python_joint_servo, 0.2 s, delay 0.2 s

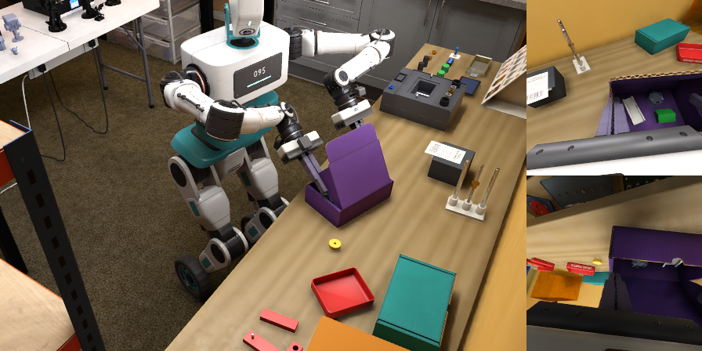R joints 105 15 -115 125 39 -95 126, 502 -63 92, 84 -10 -53, 14 99 3, 2. L joints 95 45 -93 129 -132 82 87, 516 136 115, 71 -5 -70, -4 -100 3, 2. Torso joints 282. Base. Camera 1157 -957 1064, -54 53 -65, 68 73 2
right.servo_j([1.826, 0.259, -1.999, 2.189, 0.677, -1.666, 2.199])
right.gripper.move(0.002)
left.servo_j([1.658, 0.784, -1.621, 2.256, -2.302, 1.427, 1.516])
left.gripper.move(0.002)
torso.move(0.282)
base.move(0.000, 0.000, 0.000)

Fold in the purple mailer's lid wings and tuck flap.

right.servo_j([1.779, 0.194, -2.116, 2.206, 0.509, -1.756, 2.298])
right.gripper.move(0.000)
left.servo_j([1.618, 0.815, -1.674, 2.368, -2.497, 1.452, 1.591])
left.gripper.move(0.017)
torso.move(0.280)
